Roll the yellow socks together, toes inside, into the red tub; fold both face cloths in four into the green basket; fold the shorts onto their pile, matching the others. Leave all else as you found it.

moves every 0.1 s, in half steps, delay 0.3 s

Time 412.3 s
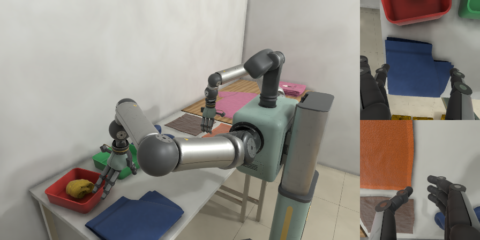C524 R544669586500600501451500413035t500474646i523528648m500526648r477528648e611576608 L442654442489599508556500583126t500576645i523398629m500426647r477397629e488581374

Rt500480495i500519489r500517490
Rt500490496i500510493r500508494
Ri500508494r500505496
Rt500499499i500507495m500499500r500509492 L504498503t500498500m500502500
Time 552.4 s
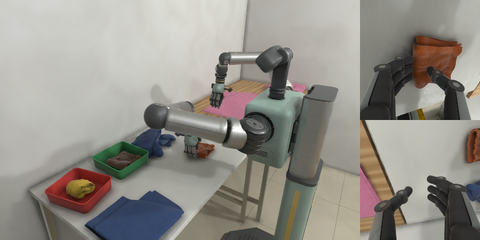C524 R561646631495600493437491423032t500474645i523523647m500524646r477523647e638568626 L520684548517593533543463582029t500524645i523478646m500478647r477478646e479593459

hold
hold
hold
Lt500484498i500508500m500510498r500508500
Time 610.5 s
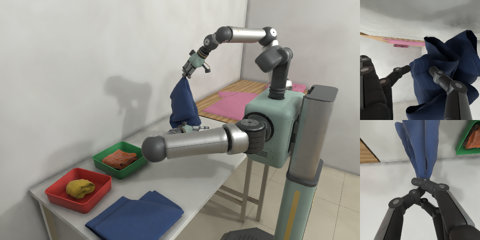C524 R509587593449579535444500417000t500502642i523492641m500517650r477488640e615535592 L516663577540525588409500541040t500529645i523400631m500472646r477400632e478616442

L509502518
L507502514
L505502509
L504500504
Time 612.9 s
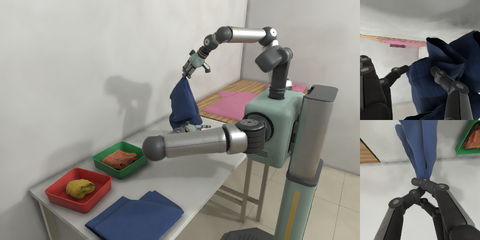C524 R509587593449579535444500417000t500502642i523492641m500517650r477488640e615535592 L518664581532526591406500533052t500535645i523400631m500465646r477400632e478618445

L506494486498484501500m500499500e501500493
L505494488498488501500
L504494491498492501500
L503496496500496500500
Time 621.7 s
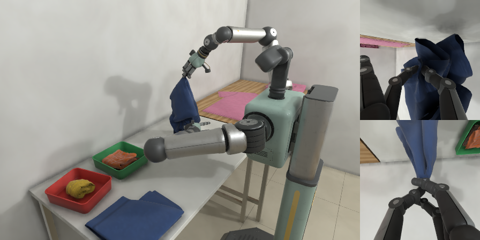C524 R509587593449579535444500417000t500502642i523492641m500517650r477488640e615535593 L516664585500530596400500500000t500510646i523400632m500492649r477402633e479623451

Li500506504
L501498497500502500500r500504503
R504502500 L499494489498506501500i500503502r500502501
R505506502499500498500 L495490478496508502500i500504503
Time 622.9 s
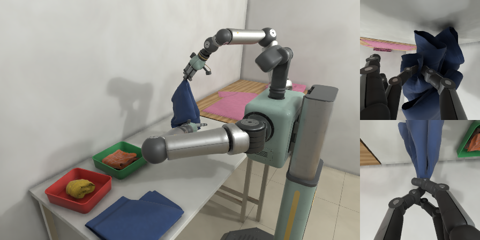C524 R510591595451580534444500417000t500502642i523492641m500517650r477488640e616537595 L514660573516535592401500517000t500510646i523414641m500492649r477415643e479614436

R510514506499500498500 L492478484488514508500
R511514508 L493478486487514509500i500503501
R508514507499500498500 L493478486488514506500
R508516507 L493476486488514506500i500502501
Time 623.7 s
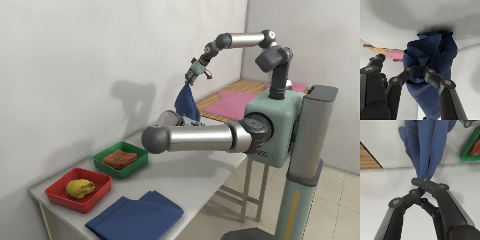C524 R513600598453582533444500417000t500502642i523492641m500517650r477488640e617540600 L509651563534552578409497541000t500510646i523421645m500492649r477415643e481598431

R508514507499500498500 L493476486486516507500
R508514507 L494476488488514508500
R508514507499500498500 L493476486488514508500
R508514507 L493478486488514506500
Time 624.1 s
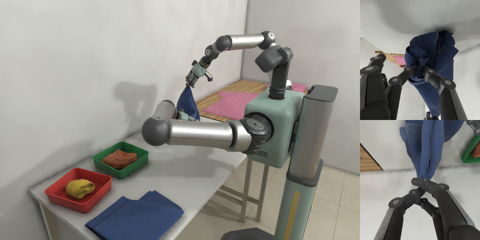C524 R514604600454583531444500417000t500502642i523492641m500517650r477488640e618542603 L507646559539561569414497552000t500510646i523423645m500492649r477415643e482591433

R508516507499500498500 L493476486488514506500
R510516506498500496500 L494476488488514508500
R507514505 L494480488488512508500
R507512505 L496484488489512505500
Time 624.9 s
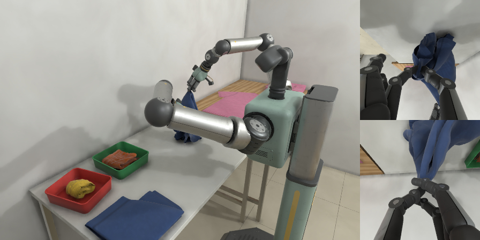C524 R517611603456585530444500417000t500502642i523492641m500517650r477488640e618545607 L504638554545575548427499568000t500510646i523422645m500492649r477415643e484578441

R502498499499500498500
hold
hold
hold
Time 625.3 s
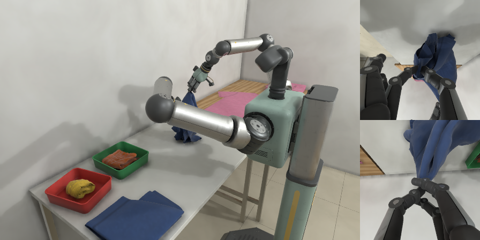C524 R517611604456585530444500417000t500502642i523492641m500517650r477488640e618545607 L504637553545577546429500570000t500510646i523422645m500492649r477415643e484577442

hold
hold
R501498497
hold
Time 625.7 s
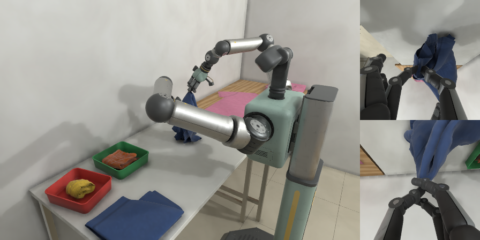C524 R517612604457585530444500417000t500502642i523492641m500517650r477488640e618545607 L504637553545577546429500570000t500510646i523422645m500492649r477415643e484577442

hold
hold
hold
hold
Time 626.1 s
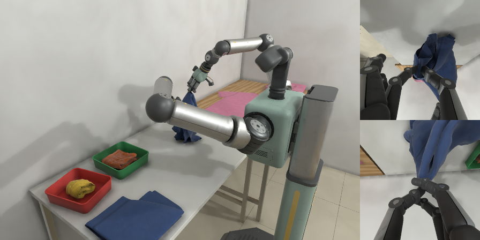C524 R517612604457585530444500417000t500502642i523492641m500517650r477488640e618545607 L504637553545577546429500570000t500510646i523422645m500492649r477415643e484577442

hold
hold
R504502498e502500499 L500492500500504504500e506484508
R504510500501498502500e504502503 L499486498497508508500
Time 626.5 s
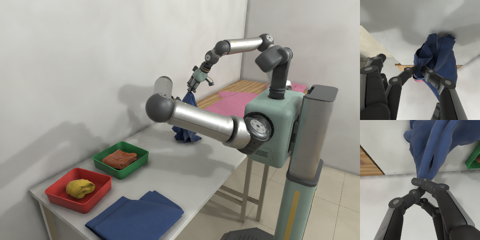C524 R517612604457585530444500417000t500502642i523492641m500517650r477488640e618545607 L504637553545577546429500570000t500510646i523422645m500492649r477415643e484577442

R506516499501496502500 L501480497496514511500
R506518499501494502500 L499476498496518513500
R505520497501494502500 L499474498494518514500
R505522497501494502500 L499474498492518515500
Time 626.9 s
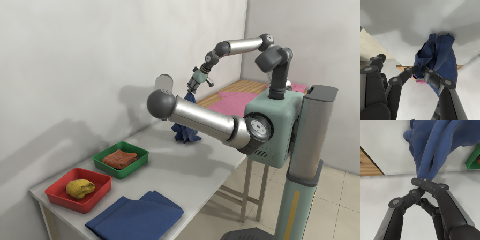C524 R517613604456585530444500417000t500502642i523492641m500517650r477488640e618545607 L503635553544579543432498573000t500510646i523422645m500492649r477415643e486574443

R508522498500494500500 L499474498495518516500
R508522498500494500500 L499474498495518516500
R505520497501494502500 L499474498495520516500
R505520497501494502500 L499474498494520514500
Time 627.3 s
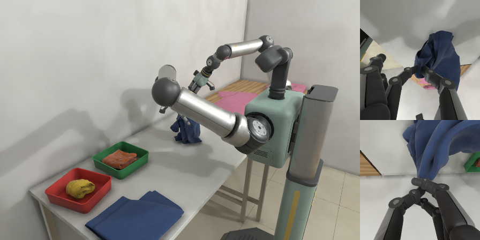C524 R518618603454584528448500414000t500502642i523492641m500517650r477488640e619547609 L502630553540585533443495582000t500509646i523422645m500492649r477415643e489566449

R505520497501494502500 L501474497494518514500
R505522497501494502500 L498476496495518516500
R505522497501494502500 L498474496495518516500
R505520497500494500500e502510508 L499474498494518514500
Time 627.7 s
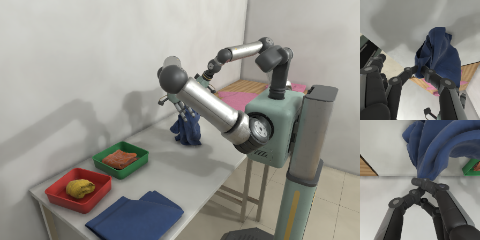C524 R519623603452584526452500412000t500502642i523492641m500517650r477488640e620550612 L502625552534591524457492590000t500509646i523422645m500492649r477415643e495557456

R505520497500494500500e502510508 L499474498494518514500
R505520497501494502500e501512511 L500476496494518514500
R505522497501494502500e502514513 L500476496495518516500
R505520497501494502500e501514511 L499476498495518516500
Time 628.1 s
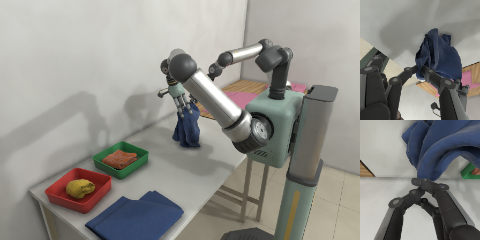C524 R519628603450583524456500410000t500502642i523492641m500517650r477488640e621553615 L501620552526595516471492595000t500509646i523422645m500492649r477415643e503548462

R505520497501494502500e501514511 L499474498494518514500
R505522497500494500500e499514512 L498474496494518514500
R505522497500494500500e499514512 L500476496495518516500
R503520496501494502500e501514511 L500476496495518516500e535484525
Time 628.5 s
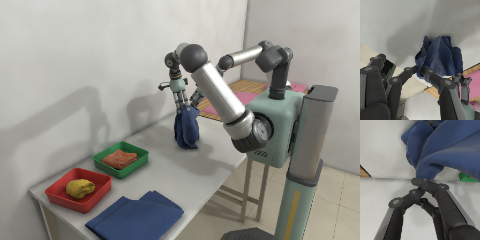C524 R520634603448582522461500408000t500503642i523492641m500517650r477488640e622556618 L500614552516598508487494599000t500509646i523422645m500492649r477415643e515540469

R504518496501494502500 L500478496496518513500e531490525
R505516497 L498480496495516512500e527492522
R504514498500496500500 L498482496496512509500e519496520
R501508497 L500488496496508506500e512498514
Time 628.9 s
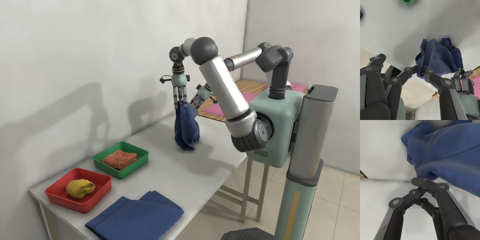C524 R521639602447582520465500406000t500503642i523492641m500517650r477488640e623559620 L499609551505600503501497600000t500509646i523422645m500492649r477415643e523535473

R501502497 Le506500508
hold
hold
hold
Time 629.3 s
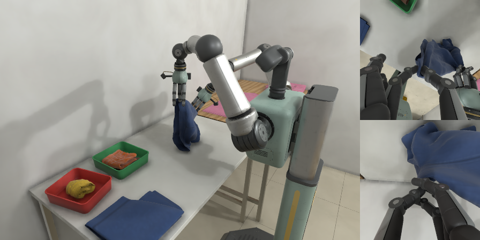C524 R521641603446582519467500406000t500503642i523492641m500517650r477488640e623560621 L499607551500600500508500600000t500509646i523422645m500492649r477415643e526534476

R501498497
hold
L500498496
hold
hold
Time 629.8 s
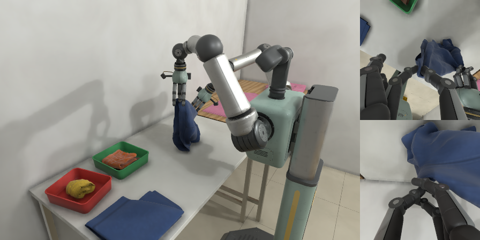C524 R521641602446582519467500406000t500503642i523492641m500517650r477488640e623560621 L499607551500600500508500600000t500509646i523422645m500492649r477415643e527534476

hold
R501500497t500512492i500505503m500477491r500505504
Rt500491505i500531512m500496500r500530513
R501498497t500462512i500567510m500527503r500569511
Rt500436507i500595491m500547499r500598492
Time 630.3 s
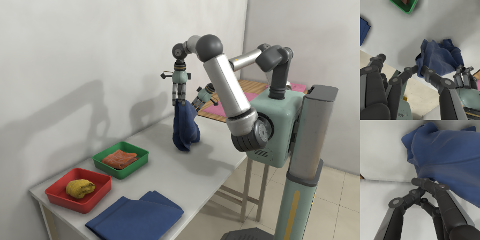C524 R521642602446582519467500406000t500503642i523492641m500517650r477488640e623560621 L499607551500600500507500600000t500509646i523422645m500492649r477415643e526534476

Rt500432500i500577484m500553495r500586479
Rt500449494m500537493
Rt500473494i500518489
Rt500486495i500509493r500510493
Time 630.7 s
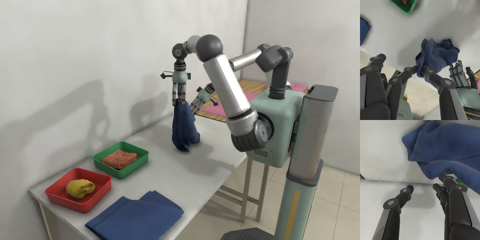C524 R521642602446582519467500406064t500465653i523566650m500547653r477563651e623560621 L499607551500600500507500600000t500509646i523422645m500492649r477415643e526534476

Rt500491497i500507494r500505496
Ri500507494
Rt500497499r500501499
hold
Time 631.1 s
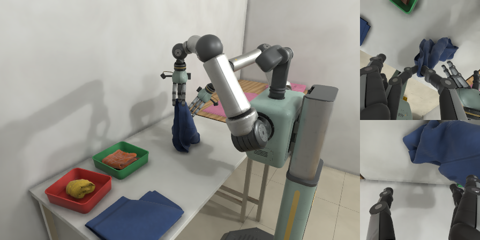C524 R521642602446582519467500406126t500427646i523598633m500573647r477601630e623560621 L499607551500600500507500600000t500509646i523422645m500492649r477415643e526534476

hold
R505496502501496502500t500502500m500499500 L500490496502506504500
R510492506500490504500t500505500m500495500 L500482496504510507500
R517488512501486506500t500508500m500492500 L500474496506514508500
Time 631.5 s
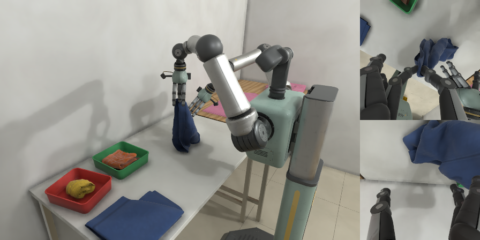C524 R521642602446582519467500406126t500424645i523602630m500574647r477602629e623560621 L499607551500600500507500600000t500509646i523422645m500492649r477415643e526534476

R522486516502484508500t500510499m500490499 L501470497507516510500
R522486516500484509500t500510499m500490499e556546523 L498468496506518512500
R520488517499482507500t500508499m500489499e555554524 L498468496506518512500e507494483
R520488517501482506500t500507499m500489500e553552520 L498466496508520512500e497498481
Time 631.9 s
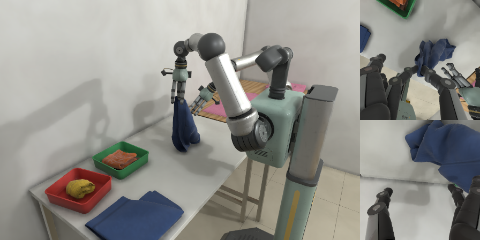C524 R524640605441579514476499403116t500432646i523602630m500565647r477602629e633565625 L498602551494600504518497598000t500509646i523422645m500492648r477415643e529532472

R518486518502482508500t500506499m500489500 L497468495508520512500
R520486517502482508500t500507500m500489501 L497468495506518512500
R522484516499484507500t500507500m500488500 L498468496506518512500
R522486516499484507500t500508500m500488500 L498468496508518512500e499496480
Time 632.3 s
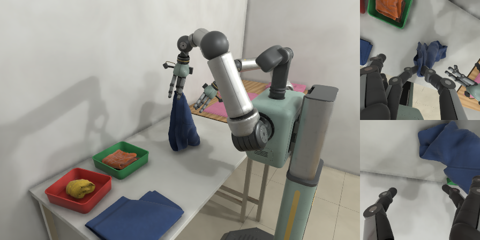C524 R528637609436576507488498401096t500440645i523602630m500554646r477602629e642574628 L498596551487599510530494595000t500509646i523422645m500492648r477415643e530531469

R518486518502482508500t500509500m500489500 L497468495508518512500e490500480
R517486516502482508500t500509500m500495500 L496468496506518512500
R519486515501482506500t500509500m500496500 L496468496506518512500
R520486517499482507500t500509500 L500468496508518512500
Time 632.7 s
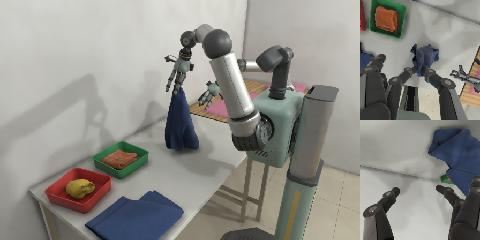C524 R532635613431572498501498400075t500448645i523602630m500540647r477602629e654583629 L497589551480596518543493590000t500509646i523422645m500492648r477415643e531529464

R520486517500484509500t500509500 L500468496508518512500e494502479
R519486515502484508500t500501500m500495499 L497468495506518512500e486504482
R518486513501482506500t500508499i500496503m500483497r500496503 L496470496505518511500
R516488510499482507500t500502500i500501499m500501500r500501500 L496468496507518510500
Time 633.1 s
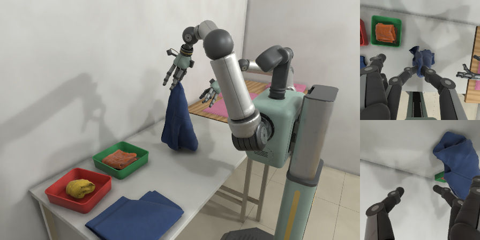C524 R536632617428568488515499401061t500457645i523602630m500536647r477602629e662591629 L496583551474593526556493582000t500510646i523422645m500492648r477415643e532529458

R513488504496484509500t500504500i500501499m500500501 L498468496508518512500e492504479
R513488498495486512500t500501500m500509501 L500466496506520512500e484508481
R512490496495486512500 L497468495506520512500
R511490495495486512500m500504500 L496468496508518512500
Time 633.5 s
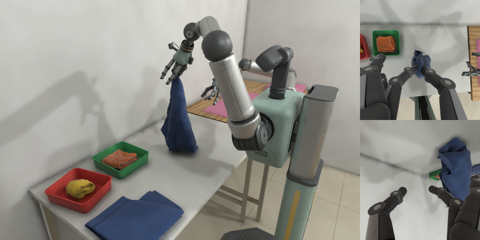C524 R540629620426562477529499404051t500462645i523601630m500530646r477602630e668598628 L495575551470588535569495572000t500510646i523422645m500492648r477415643e529529451

R510490493494486510500 L498466496508518512500
R509488491494486510500 L497460495510516511500e489508479
R509488491495486512500 L496454496513514512500e481512480
R508490494493486513500 L493448495514514511500
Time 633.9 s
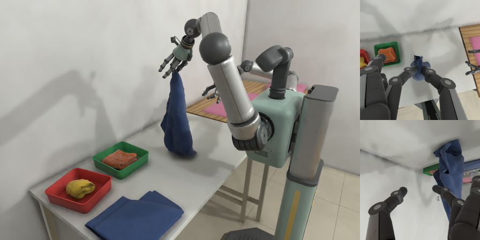C524 R542627619424556467538498408054t500463645i523602629m500535646r477603629e671601627 L494569551468584543578498563000t500510646i523422645m500492648r477415643e528530448

R508490494493484513500 L495444494516514510500e481512476
R510490493495484512500 L496440493518512509500e476516479
R510488493494486510500 L495440494520512508500e482514478
R509490491492486511500 L493440495518512509500e485512479
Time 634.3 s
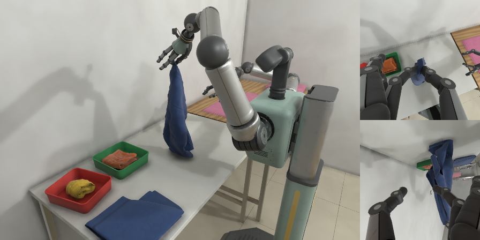C524 R544624618423546455550497413055t500463645i523602629m500535646r477603629e673605626 L492558551466576556585499552000t500510646i523422645m500492648r477415643e524533441

R507490492493486513500 L496440496519512511500e479514486
R508490494495486512500 L496440496519512511500e479516486
R510490493495486512500 L493442495518512509500
R507490492494486510500 L495446494517510507500e484512490
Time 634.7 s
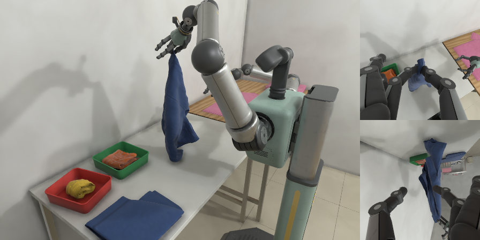C524 R545622617425538446558498418055t500463645i523602629m500535646r477603629e673606626 L491546551467566567589498545000t500510646i523422645m500492648r477415643e521535437

R507490492494488510500 L497450495515510508500e480514497
R506492495496492506500 L496462496513508507500
R504494496498494505500 L497474495509504504500
L500484496
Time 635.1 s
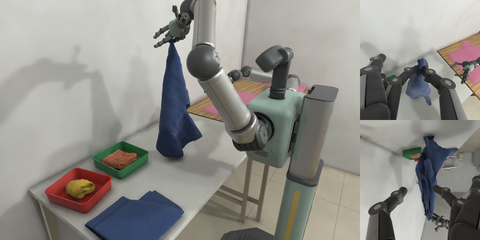C524 R547620616428529437566499425055t500463645i523602629m500535646r477603629e673606626 L490534551469555578593499538000t500510646i523422645m500492648r477415643e518538434

L502494495
hold
R501498497
hold
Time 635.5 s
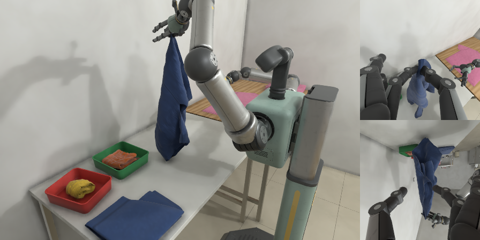C524 R548620615430526434569500427055t500463645i523602629m500535646r477603629e673606626 L489529551470550581594500535000t500510646i523422645m500492648r477415643e516539433

hold
hold
R500496496 L502498495500502500500
hold
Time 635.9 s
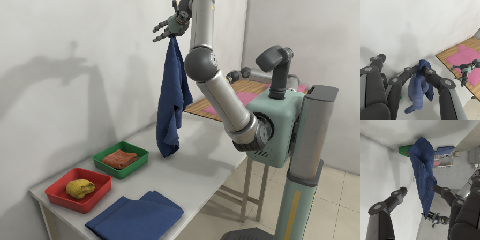C524 R548620615430526434569500427055t500463645i523602629m500535646r477603629e673606626 L489530551470550581594500535000t500510646i523422645m500492648r477415643e516540433

hold
R500498496
hold
hold
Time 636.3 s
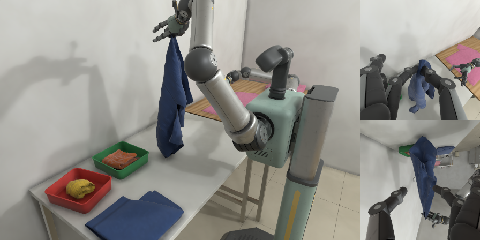C524 R548619615430526434569500427055t500463645i523602629m500535646r477603629e673606626 L489530551470550581594500534000t500510646i523422645m500492648r477415643e516540433

hold
hold
hold
hold
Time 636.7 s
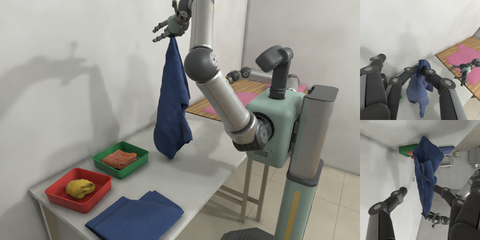C524 R548619615430526434569500427055t500463645i523602629m500535646r477603629e673606626 L489530551470550581594500534000t500510646i523422645m500492648r477415643e516540433

hold
hold
hold
hold
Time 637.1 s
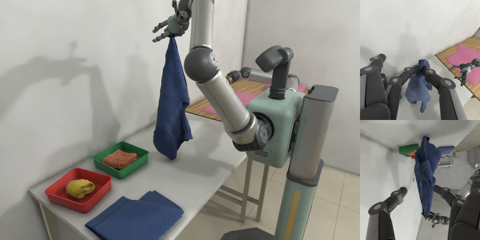C524 R548620615430526434569500427055t500463645i523602629m500535646r477603629e673606626 L489530551470550581594500534000t500510646i523422645m500492648r477415643e516540433

hold
hold
hold
hold
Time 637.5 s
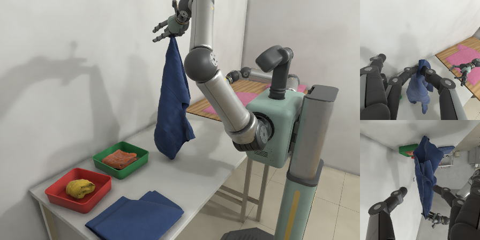C524 R548620615430526434569500427055t500463645i523602629m500535646r477603629e673606626 L489530551470550581594500534000t500510646i523422645m500492648r477415643e516540433

hold
hold
hold
hold
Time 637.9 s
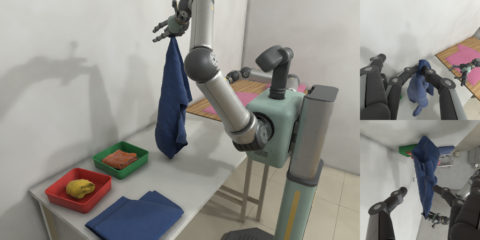C524 R548620615430526434569500427055t500463645i523602629m500535646r477603629e673606626 L489530551470550581594500534000t500510646i523422645m500492648r477415643e516540433

hold
hold
hold
hold
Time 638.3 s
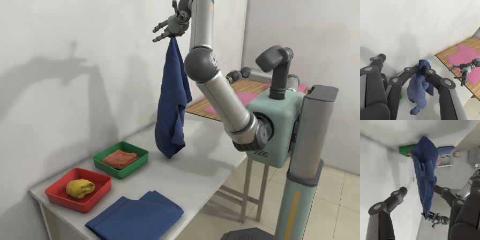C524 R548620615430526434569500427055t500463645i523602629m500535646r477603629e673606626 L489530551470550581594500534000t500510646i523422645m500492648r477415643e516540433

hold
hold
hold
hold
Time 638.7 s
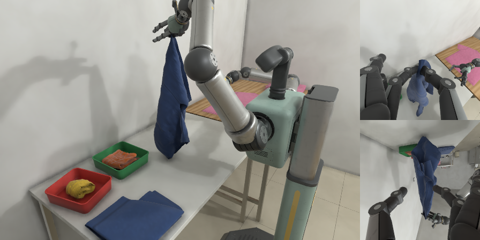C524 R548620615430526434569500427055t500463645i523602629m500535646r477603629e673606626 L489530551470550581594500534000t500510646i523422645m500492648r477415643e516540433

hold
hold
hold
hold
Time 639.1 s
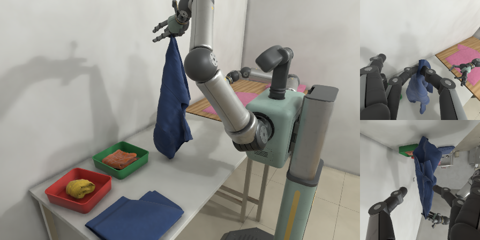C524 R548620615430526434569500427055t500463645i523602629m500535646r477603629e673606626 L489530551470550581594500534000t500510646i523422645m500492648r477415643e516540433

hold
hold
hold
hold
